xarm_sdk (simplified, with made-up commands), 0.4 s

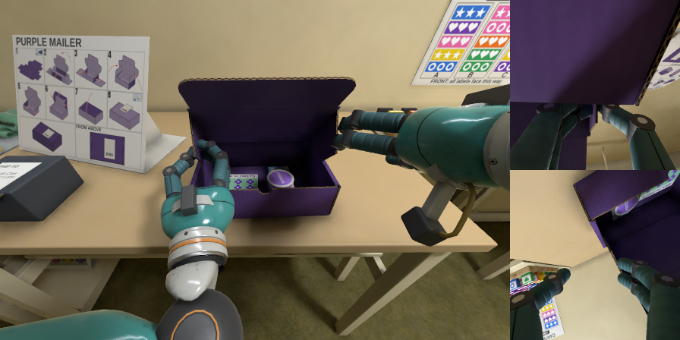R 419 -163 908, 86 4 -52, 16 93 34, 63, tips 0 -42 145, 12 38 147, -12 39 147. L 454 94 877, 96 21 16, -19 98 -10, 0, tips 0 7 145, 12 -7 146, -12 -8 146. Base. Head 0 38. Camera 194 0 1044, 79 0 -61, 0 -100 0
right.set_servo_cartesian([419.2, -162.8, 908.2, 146.7, 51.9, 143.0])
right.set_gripper_position(425)
right.move_thumb(0.0, -41.9, 145.2)
right.move_index(11.5, 37.7, 147.2)
right.move_middle(-11.5, 38.7, 147.0)
left.set_servo_cartesian([453.9, 94.1, 876.9, -32.7, 78.9, -21.1])
left.set_gripper_position(0)
left.move_thumb(0.0, 6.7, 144.8)
left.move_index(11.5, -6.5, 146.0)
left.move_middle(-11.5, -7.6, 146.0)
base.move(0.0, 0.0, 0.0)
head.move(0.0, 38.0)

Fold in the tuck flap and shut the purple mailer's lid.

right.set_servo_cartesian([427.5, -190.5, 923.7, 142.3, 32.4, 141.8])
right.set_gripper_position(498)
right.move_thumb(0.0, -46.5, 145.2)
right.move_index(11.5, 44.7, 146.7)
right.move_middle(-11.5, 45.3, 146.9)
left.set_servo_cartesian([454.5, 94.4, 876.2, -33.4, 79.1, -21.5])
left.set_gripper_position(1)
left.move_thumb(0.0, -21.6, 125.8)
left.move_index(11.5, 14.8, 134.8)
left.move_middle(-11.5, 15.3, 133.7)
base.move(0.2, -0.1, 0.0)
